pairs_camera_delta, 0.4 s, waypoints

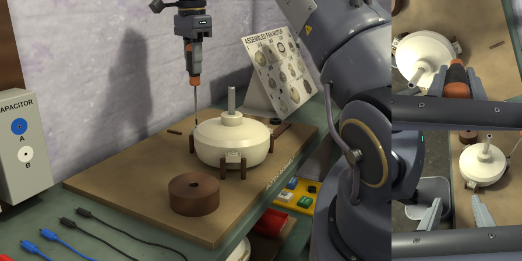R 292 -224 893, -37 89 -27, -83 -19 53, 46. L -5 -153 847, 3 93 36, -43 -31 84, 29. Base. Camera 405, -3 -93 -37

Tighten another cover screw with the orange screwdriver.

R: position x=+0 y=+0 z=+0 rotation rx=+0.0 ry=+0.0 rz=+0.1 | L: position x=+1 y=+0 z=-1 rotation rx=-0.9 ry=-26.7 rz=-10.1 grip=-28
